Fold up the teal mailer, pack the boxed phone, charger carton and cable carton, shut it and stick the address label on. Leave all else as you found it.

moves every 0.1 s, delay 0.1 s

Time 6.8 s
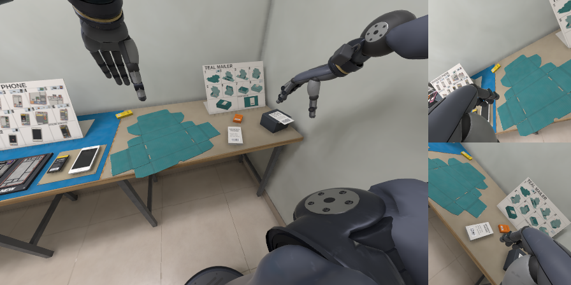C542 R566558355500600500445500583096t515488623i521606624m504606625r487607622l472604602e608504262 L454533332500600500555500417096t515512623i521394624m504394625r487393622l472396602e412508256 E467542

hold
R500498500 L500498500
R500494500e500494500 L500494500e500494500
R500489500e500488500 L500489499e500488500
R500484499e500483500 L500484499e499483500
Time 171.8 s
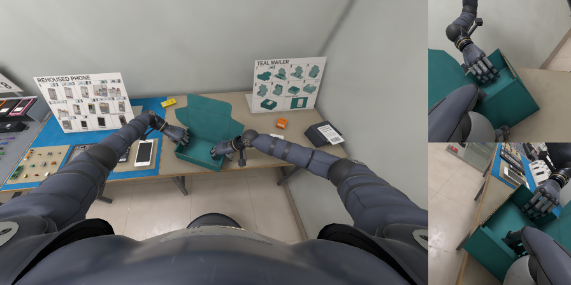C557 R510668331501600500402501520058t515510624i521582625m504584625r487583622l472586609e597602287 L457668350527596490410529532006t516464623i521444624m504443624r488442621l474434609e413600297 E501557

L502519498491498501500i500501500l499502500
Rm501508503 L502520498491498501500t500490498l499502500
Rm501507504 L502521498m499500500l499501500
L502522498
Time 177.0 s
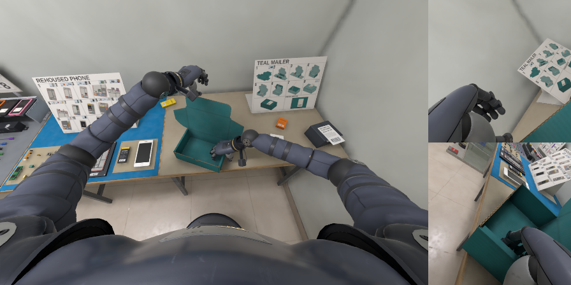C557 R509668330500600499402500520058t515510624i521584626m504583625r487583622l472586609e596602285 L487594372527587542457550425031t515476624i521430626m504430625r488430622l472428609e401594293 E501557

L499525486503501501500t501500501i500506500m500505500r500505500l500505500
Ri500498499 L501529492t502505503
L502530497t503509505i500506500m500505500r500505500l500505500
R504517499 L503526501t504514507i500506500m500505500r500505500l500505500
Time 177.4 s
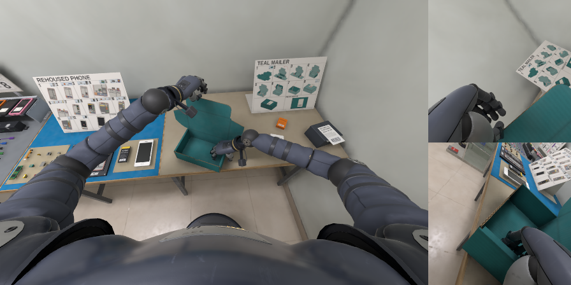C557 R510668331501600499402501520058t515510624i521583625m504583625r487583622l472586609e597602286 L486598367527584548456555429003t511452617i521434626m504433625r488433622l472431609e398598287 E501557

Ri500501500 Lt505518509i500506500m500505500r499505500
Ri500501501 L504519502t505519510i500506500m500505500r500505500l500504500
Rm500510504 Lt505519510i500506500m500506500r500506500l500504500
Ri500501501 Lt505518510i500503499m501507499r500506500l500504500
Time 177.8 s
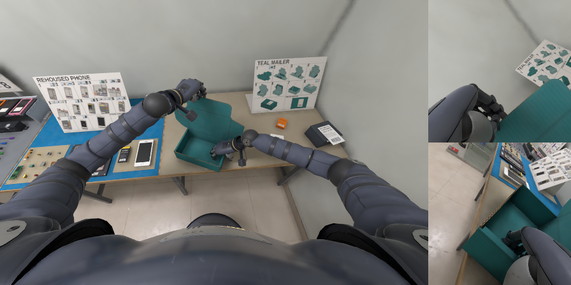C557 R510668331501600499402501520057t515510624i521582625m504583625r487583622l472586609e597602286 L486600367527583548456555429000t510443614i521440626m504436626r487438622l472436609e398599286 E501557

L503518501498501500500t505518510i500502499m501508499r500506500l500504500
R504516499i500502500 L503518499500501498500t505517510m501509498r500506500l500504500
L502518497502501497500t505517509m500510497l500504500
Ri500502500 L501518497504500496500t505517509m500512497r500500499l500504500
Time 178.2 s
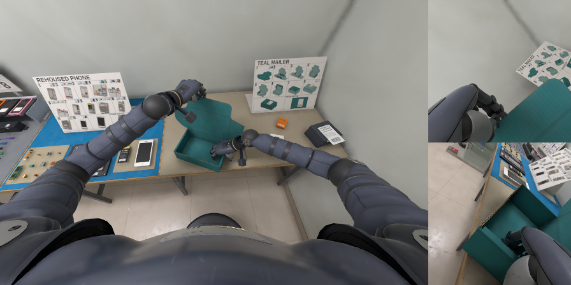C557 R509668330500600499402501520057t515510624i521582626m504583625r487583622l472586609e597602286 L486600366528582549456557430000t510440615i522440626m504437628r488445622l472441609e397600284 E501557

R504516498i500502500m500510503 L500517497505500496500l501504500
L499518495506500495500t505517508i499504499m501508496r500501500
L498519492507500494500t506504503i499512496m501513494r500502499
Rm501509503 L497522488510500493500t507492495i498519492m501517491r501504498
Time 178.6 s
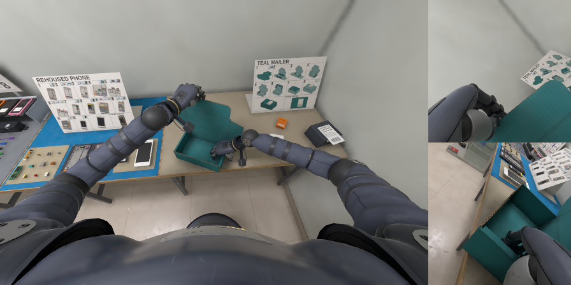C557 R509668330501600499402501520058t515510624i521583625m504584625r487583622l472586609e597602286 L485601363535573559461569438000t511439616i522441626m503437629r487447622l473446609e396606276 E501557

L496524487512500491500t508486491i498523490m501520491r501505498l500501500
L496528488512500491500t508488492r501503499
L497531492512500491500i499519491
L498534496512500491500t505496497m502513494r500501499
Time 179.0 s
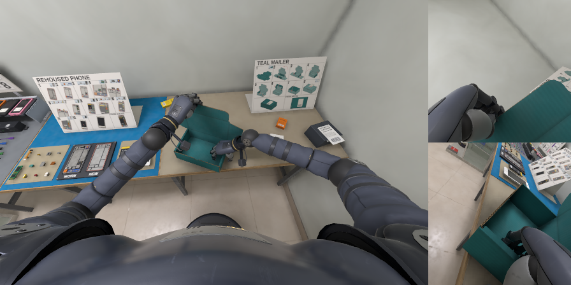C557 R510668331501600499402501520058t515510624i521583625m504584625r487583622l472586609e597602286 L483603357544554572471584454000t513430611i522446624m502443626r488451620l472446609e401619257 E501557

L499539502512500492500
L500537507513499492500t507495497
Rm501508503 L501532509513499491500l500501500
L502531511512500492500i501514494m503510495r500501500
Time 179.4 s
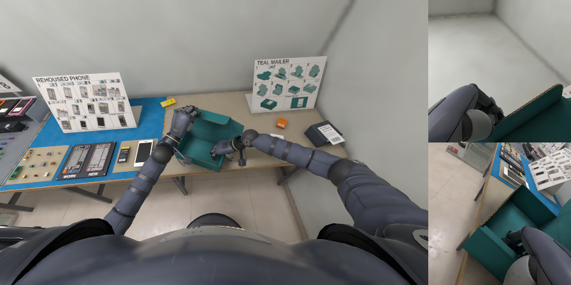C557 R509668330500600499402501520058t515510624i521583625m504584625r487583622l472586609e597601286 L483614355550531581483595474000t511432611i519449623m502446625r488451620l473447609e420630240 E501557

L502528512510500493500t507495497i501513494m503509495r500501500
Rm500507503 L501519510505499496500t506509505i501504498m502503497r500495501l499494501
Lt502531511i501489502m501492500r499486501l499487501
Ri499500500m500507504 L499502502498500500500t500542513i500481503m499485501r499483500l500483500
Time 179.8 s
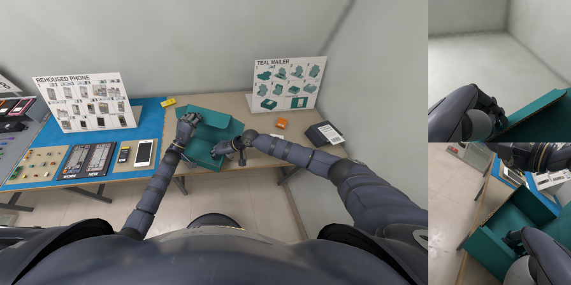C557 R509668330501600499402501520058t515510624i521583625m504584625r487583622l472586609e597601286 L484622358552514585492599489000t513433612i522450622m503445625r488447621l472447609e434632241 E501557

L498497500496500502500i500481503m500488500r500487500l500489500
L497492497493500503500t501537511i501482503m500489501r500493500l501492499
R504516498 L497489495491500504500t502523504i500494501m502496500l501495500
Ri501500500 L497487494491500505500t502518502i499499500r500499500
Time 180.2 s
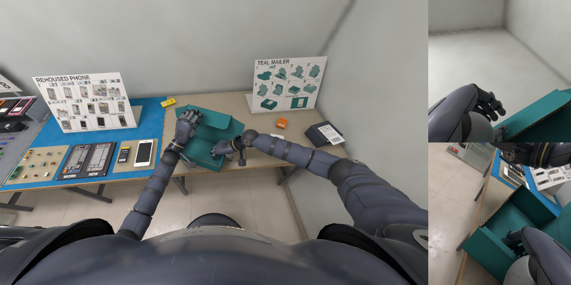C557 R509668330501600499402501520058t515510624i520583625m504583625r487583622l472586609e597601286 L483620356551519584490598484019t514466623i522431625m502432625r487431622l472431609e431632239 E501557

L497487494491500506500t502514501i499501500
Rm499508503 L497489494491500505500t501511501
L497489492492500505500
L494487485493500504500t500505501
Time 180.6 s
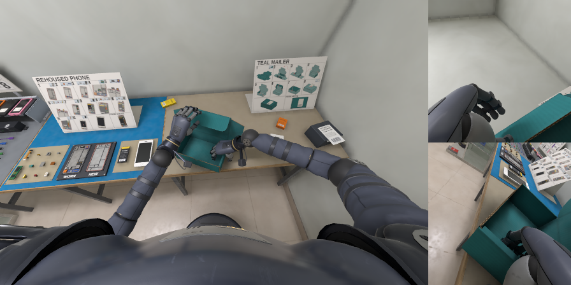C557 R509668330500600499402501520058t515510624i521583625m504583625r487583622l472586609e597601286 L482615353549532581483595473034t516479624i521430626m504430625r487430622l473427610e418629238 E501557

L491485477493500504500t500502500
Ri500499500 L489483471494500503500t500499500
L490485472496500502500t499495500
L494492485t499494500
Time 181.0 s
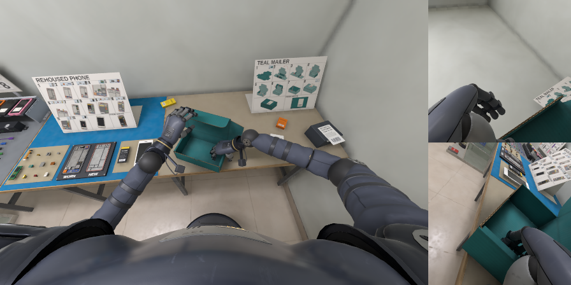C557 R509668330500600499402501520058t515510624i521583625m504583625r487583622l472586609e597601286 L478607341546545576476589462038t516484625i521430626m504430625r487430622l473427610e404623233 E501557

Lt499495500
Lt500497499
hold
Ri499499500
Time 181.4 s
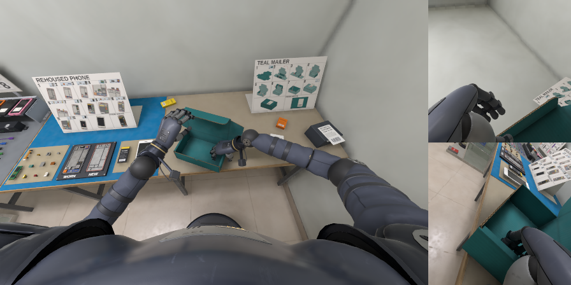C557 R509668330500600499402501520058t515510624i521583625m504583625r487583622l472586609e597601286 L476605337546546576476589460032t515477625i521430626m504430625r487430622l473427610e401621230 E501557

Rt500502500i499498500m500505503r500498500l500498500 Lt500502500i500498500m500498500r500498500l500498500
R505514498497501497500t500506500i500495500m500497501r500495500l500494500 L488506507496497499500t500510500i500489500m500490500r500489500l500490500
R505512498498502499500i500495500m500495500 L472514514491493497500t500515500i500485500m500485500r500486500l500485500
R505510498499503500500t500505500i500495500r500495500l500495500 L463518517488491495500r500488500
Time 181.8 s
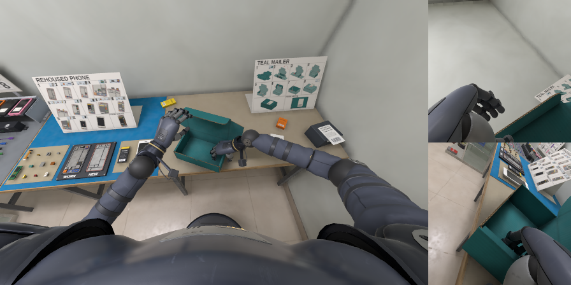C557 R509668330499600499402499521053t515514624i521581625m504583625r487580622l472582609e597601285 L473607338544549575478587456043t515482624i521424626m504424625r487423622l473421610e401621229 E501557

R505507498500503501500t500504500i500495500r500495500l501494500 L462519518487490495500t500507500
R506504498500503501500t500504500i500495500r500495500l501494500 L465519519487490496500i500498500e490493503
R505501499501503502500i500495500m500495500r500495500l500494500 L468518519488490496500e491494506
R503499500501503503500t500503500i500495500m500495500r500495500l500495500 L468518520488489496500
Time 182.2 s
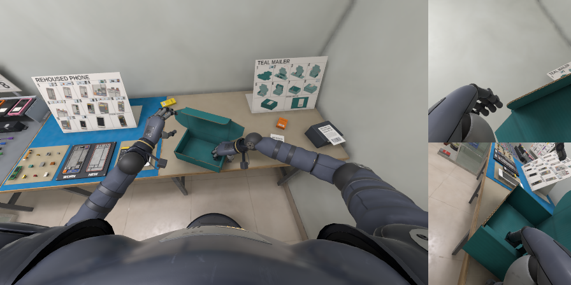C557 R510668329495600500403495525044t515519624i521577625m504579625r487574622l473575609e600602282 L456616346538560571492578438062t515492624i521415626m504415625r487415622l473412610e397618228 E501557

R501497500501503504500t500503500i500495500m500495500r500495500l500495500 L470519520488489495500
R500497500501503503500i500495500m500496500r500495500l500495500 L472518520488490495500
Rt500503500i500495500m500496500r500495500l500495500 L474517520488490496500
Rt500503500i500495500m500496500r500495500l500495500 L476517520487490496500
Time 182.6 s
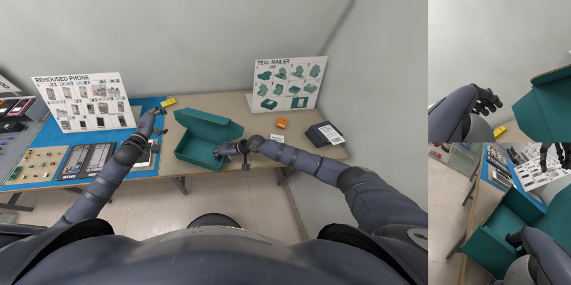C557 R511667328490599502405490529035t515522624i521571625m504573625r487568622l472568609e602603279 L443624354532570564508565425062t515492624i521415626m504415625r487415622l473412610e394617233 E501557

Rt500503500i500495500m500496500r500495500l500495500 L479516520488490496500
Rt500504500i500495500m500496500r500495500l500495500 L486511514492493497500
Rt500504500i500495500m500496500r500495500l500495500 L495504505
Rt499504500i500495500m500496500r500495500l500495500 L499500500
